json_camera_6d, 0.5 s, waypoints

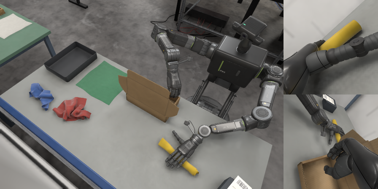R 191 -14 1110, -3 60 80, 19 79 -58, 25, tips 15 27 124, 21 67 125, 4 67 125, -13 67 121, -28 69 109. L 192 361 1080, -40 77 50, 67 -14 73, 96, tips 122 -2 32, 26 -137 104, 4 -144 111, -16 -138 105, -38 -122 87. Base. Camera 1883, 3 -59 -80
{"right": {"position": [0.191, -0.014, 1.110], "rotation": [0.980, -0.138, 0.140, 0.194, 0.792, -0.579], "gripper": 0.025, "thumb": [0.015, 0.027, 0.124], "index": [0.021, 0.067, 0.125], "middle": [0.004, 0.067, 0.125], "ring": [-0.013, 0.067, 0.121], "little": [-0.028, 0.069, 0.109]}, "left": {"position": [0.192, 0.361, 1.080], "rotation": [-0.632, -0.626, 0.456, 0.665, -0.137, 0.734], "gripper": 0.096, "thumb": [0.122, -0.002, 0.032], "index": [0.026, -0.137, 0.104], "middle": [0.004, -0.144, 0.111], "ring": [-0.016, -0.138, 0.105], "little": [-0.038, -0.122, 0.087]}, "base": [0.000, 0.000, 0.000]}

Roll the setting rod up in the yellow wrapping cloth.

{"right": {"position": [0.191, -0.013, 1.110], "rotation": [0.981, -0.138, 0.140, 0.194, 0.792, -0.579], "gripper": 0.026, "thumb": [0.015, 0.026, 0.124], "index": [0.021, 0.067, 0.126], "middle": [0.004, 0.068, 0.126], "ring": [-0.013, 0.067, 0.121], "little": [-0.028, 0.070, 0.109]}, "left": {"position": [0.189, 0.365, 1.082], "rotation": [-0.635, -0.630, 0.447, 0.665, -0.151, 0.732], "gripper": 0.096, "thumb": [0.122, 0.000, 0.032], "index": [0.026, -0.136, 0.105], "middle": [0.004, -0.145, 0.110], "ring": [-0.016, -0.138, 0.105], "little": [-0.038, -0.120, 0.089]}, "base": [0.000, 0.000, 0.000]}
